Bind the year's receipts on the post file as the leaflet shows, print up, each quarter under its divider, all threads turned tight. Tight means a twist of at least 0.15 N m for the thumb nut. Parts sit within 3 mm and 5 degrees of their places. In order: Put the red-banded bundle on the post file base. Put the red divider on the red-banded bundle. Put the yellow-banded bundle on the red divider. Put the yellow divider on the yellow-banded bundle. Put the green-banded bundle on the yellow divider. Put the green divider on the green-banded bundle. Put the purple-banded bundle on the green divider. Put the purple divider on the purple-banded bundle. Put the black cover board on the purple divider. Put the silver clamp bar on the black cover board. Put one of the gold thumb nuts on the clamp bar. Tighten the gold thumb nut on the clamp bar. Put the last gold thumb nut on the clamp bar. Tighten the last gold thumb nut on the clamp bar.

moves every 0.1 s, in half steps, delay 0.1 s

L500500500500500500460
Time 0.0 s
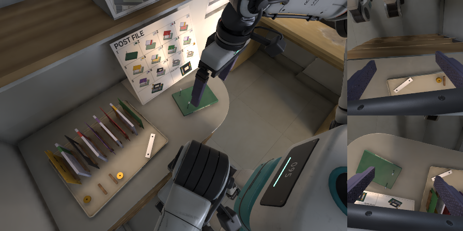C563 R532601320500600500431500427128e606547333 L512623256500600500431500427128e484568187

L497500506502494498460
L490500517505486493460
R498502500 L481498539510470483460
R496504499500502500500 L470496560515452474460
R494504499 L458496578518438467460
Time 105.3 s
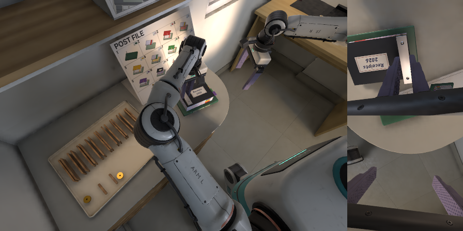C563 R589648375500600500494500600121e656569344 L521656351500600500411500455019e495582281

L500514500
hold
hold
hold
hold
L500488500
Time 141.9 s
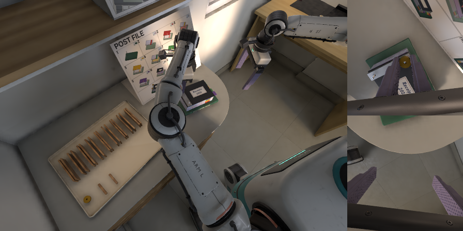C563 R589648375500600500494500600121e656569344 L516656360500600500507500600022e500591287

L502504500500612500500
L502504500500604500500e498502498
L502504500500566498500
hold
hold
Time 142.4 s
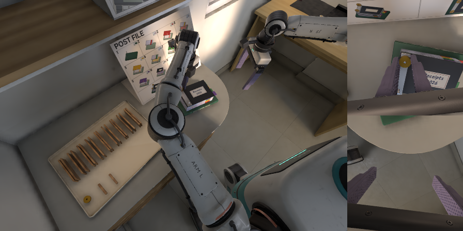C563 R589648375500600500494500600121e656569344 L516656360500600500570500571023e500592287

L500502500500502500500
hold
L500502500500508500500
L500502500500546500500
L500502500500586500500
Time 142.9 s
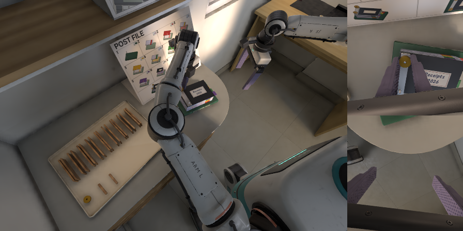C563 R589648375500600500494500600121e656569344 L516656360500600500580500560024e500592287

L500502500500606500500e500498502
L500502500500602500500
L500502502500562500500
L500500502500522500500
hold
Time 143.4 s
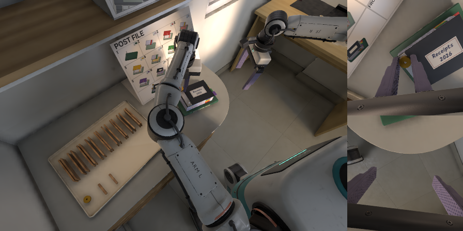C563 R589648375500600500494500600121e656569344 L516657360500600500600500497024e500593287

hold
L500500500500500500510
L500500500500500500508
hold
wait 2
L500490500
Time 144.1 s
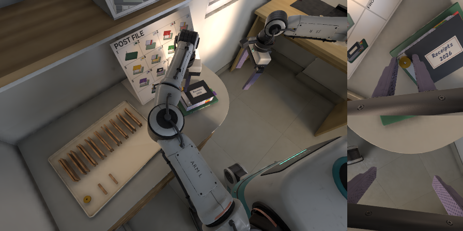C563 R589648375500600500494500600121e656569344 L516656360500600500600500497031e500593287

L497478494500498500500
L488476471500486500500
L477482447500472500500
L464490424500462500500
L458498409500454500500e423492421
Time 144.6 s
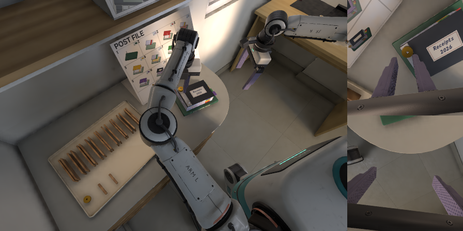C563 R589648375500600500494500600121e656569344 L513652352499600500599501511031e489590278

L457500403500450498500e428492415
L457500403498450498505
L455502403498450500500
L453500405498450500500
L449500406498448498500
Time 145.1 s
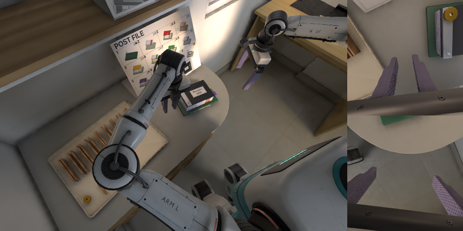C563 R589648375500600500494500600121e656569344 L501652326499600501584500555037e472590253

L446500408498448498500
L442500411498448498500e476506406
L440500413498448500500e484504409
L436500416498448500500
L435500418498448500500
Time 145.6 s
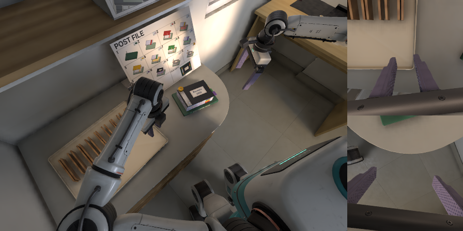C563 R589648375500600500494500600121e656569344 L485652302499600501548500588036e465593227

L431500420498446500500
L429500423498446500500
L429502423498446500500
L429504423498448500500
L428506425498448500500
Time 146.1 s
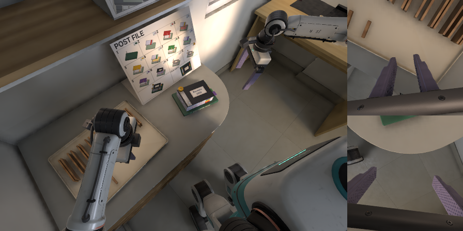C563 R589648375500600500494500600121e656569344 L466652280500600500498500600036e467599204

L426510427498446500500
L424514427500446500500
L424518429500448500500
L424520429498448502500
L426522431498450502500
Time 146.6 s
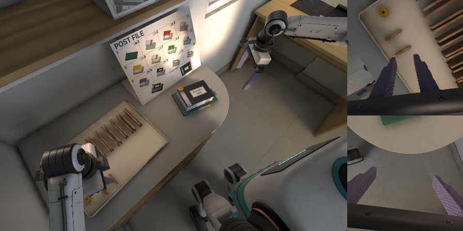C563 R589648375500600500494500600121e656569344 L445656260501600500449500586036e472603190

L431522436498452502500
L438518446500458500500
L455512462500470500500
L473508475498482502500
L489504489498492502500
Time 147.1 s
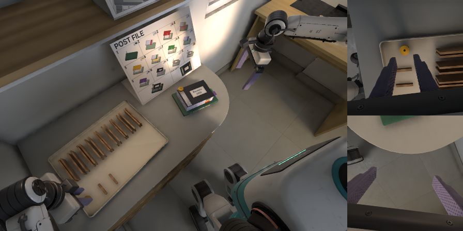C563 R589648375500600500494500600121e656569344 L429660246501600500421501561036e474604186

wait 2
L500500500
hold
L500504500
L502514500
L502528500
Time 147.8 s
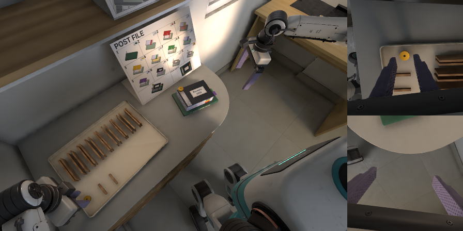C563 R589648375500600500494500600121e656569344 L429661245500600500420501560036e474604186

L502542500502500502500e507508493
L502544500e507510493
L500532498
L500518500
L500510500
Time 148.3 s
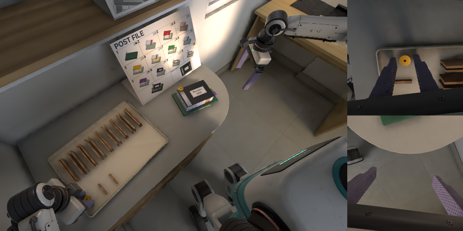C563 R589648375500600500494500600121e656569344 L429671244500600500420500560036e475605185

hold
hold
L500500500500500500479
hold
hold
hold
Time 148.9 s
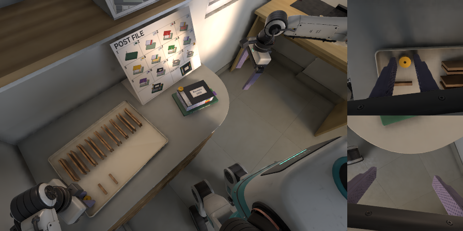C563 R589648375500600500494500600121e656569344 L429672245500600500420499560024e475605185

hold
hold
L500500500500500500492
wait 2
L500486500
L500470500
L500444500
L504424503500496500500
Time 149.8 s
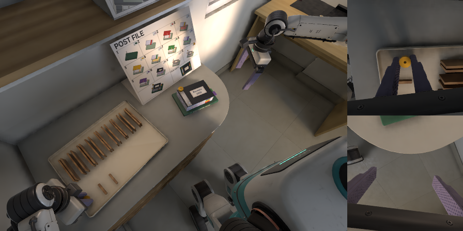C563 R589648375500600500494500600121e656569344 L429667244500600500420499560023e475605185

L514424514498486500500
L528438529498474498500
L544464547500460498500
L558484559500448500500
L565494566500440500500
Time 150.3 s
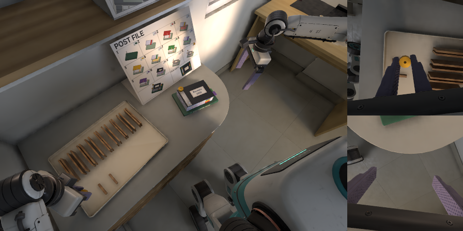C563 R589648375500600500494500600121e656569344 L437651252499600500408499538023e472603190

L567498568500438498500
L568498570502438498500
L566498570502438500500
L567498568502438498500
L567500568502438498500e487482552
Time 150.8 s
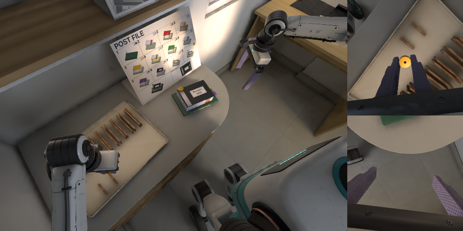C563 R589648375500600500494500600121e656569344 L455651271499600500402499481023e468600201

L568500570500438498500e487476556
L565498568500436500500
L565498568502436500500
L567500568502438500500
L567500568502438498500
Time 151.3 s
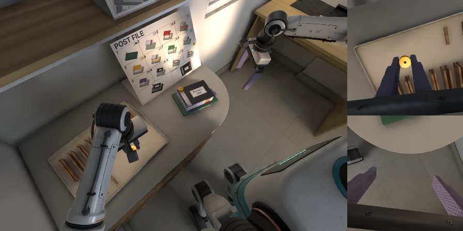C563 R589648375500600500494500600121e656569344 L473651290499600499429499429023e465594219

L566500570502438498500
L565500568500438500500
L567502568500438500500e512478579
L567502568502438500500e518476578
L566500570502438500500
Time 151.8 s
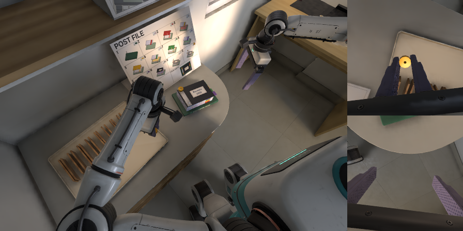C563 R589648375500600500494500600121e656569344 L492651309500600499480499402023e468589241

L565500568502438500500
L565502568502438500500
L565502568502438500500
L565502568502438500500
L563502564502442500500e545486567
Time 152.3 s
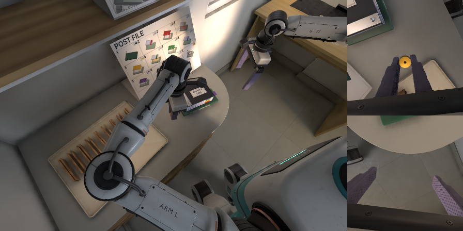C563 R589648375500600500494500600121e656569344 L510651327500600499538499408023e478586263

L556502557502448500500
L540500541502462500500
L523500525502478500500
L510500511502490500500
hold
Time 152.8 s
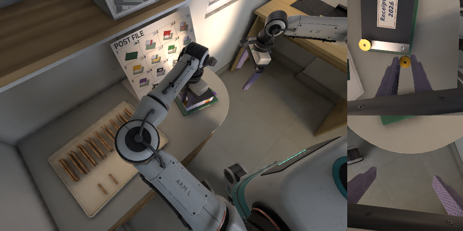C563 R589648375500600500494500600121e656569344 L522652339501600500568499427023e486585273

hold
hold
L507500507
L514500512
L516502516500500502500
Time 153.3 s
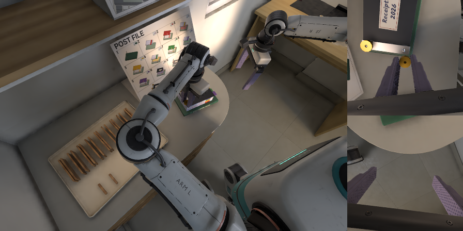C563 R589648375500600500494500600121e656569344 L523652340501600500569499427023e487585275

L514504514
L507508509
L503512504
L500514500
L500514500500508500500
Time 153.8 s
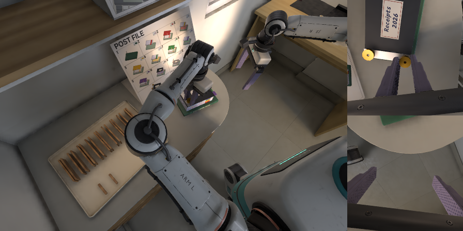C563 R589648375500600500494500600121e656569344 L525654343500600500569500427023e489586277

L500508500500550500500
L500502500500594500500e498506500
L500502500500612500500
L500502500500616500500
L500502500500618500500e498504498
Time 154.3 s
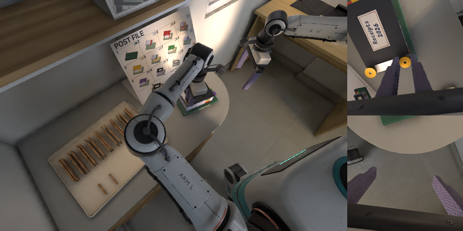C563 R589648375500600500494500600121e656569344 L525655343500600500506500400023e488589277

L500502500500618500500
L500502500500618500500
L500502500500618500500
L500502500500618500500e500506502
L500502498500618500500
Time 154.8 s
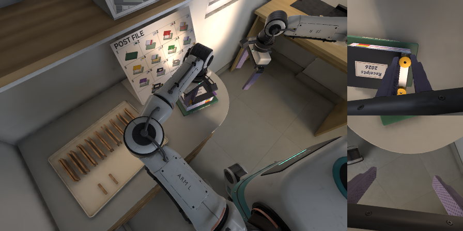C563 R589648375500600500494500600121e656569344 L525655343500600501413500451023e488590277

L500502498500618500500
L500502498498618500500e500508502
L500502498498616502500
L498502498500616500500
L498502498500618500500e500504502
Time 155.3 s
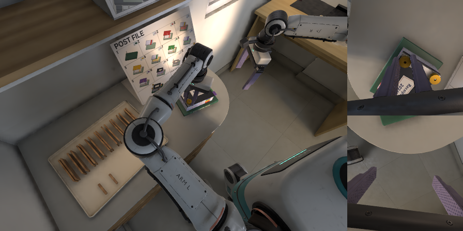C563 R589648375500600500494500600121e656569344 L525655343500600500417500556023e487593277

L498502498500618500500
L498502500500618502500
L498502500500618502500e500504500
L498502500500618500500
L498502500500618500500
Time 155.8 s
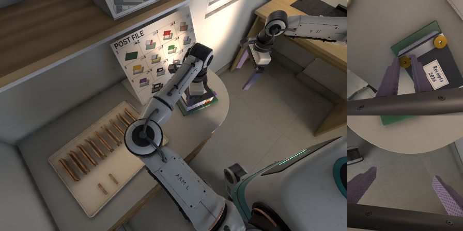C563 R589648375500600500494500600121e656569344 L525655343500600500515500599023e488594278

L498502500500616500500e500502500
L498502500500616500500
L498502500500618500500
L498502500500618500500e500502500
L498502500502618500500
